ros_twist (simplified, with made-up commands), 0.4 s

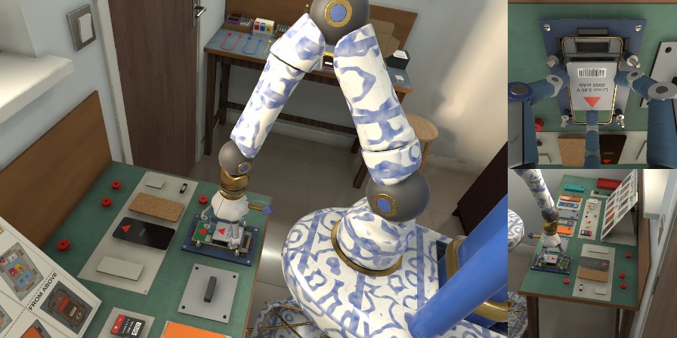R 382 25 39, 1 1 -100, 34 94 1, 61, tips 0 -39 146, 34 19 146, -32 18 146. Base. Camera 213 526 737, 18 -72 -66, -93 -35 13

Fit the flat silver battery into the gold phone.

twist: {linear: {x: 0.002, y: 0.001, z: -0.015}, angular: {x: 0.00, y: 0.00, z: -0.01}}
gripper: {position: 0.046}
thumb: {thumb_x: 0.000, thumb_y: 0.000, thumb_z: 0.000}
index: {index_x: 0.002, index_y: -0.002, index_z: 0.000}
middle: {middle_x: -0.003, middle_y: -0.001, middle_z: 0.000}
cmd_vel: {linear: {x: 0.000, y: 0.000}, angular: {z: 0.000}}
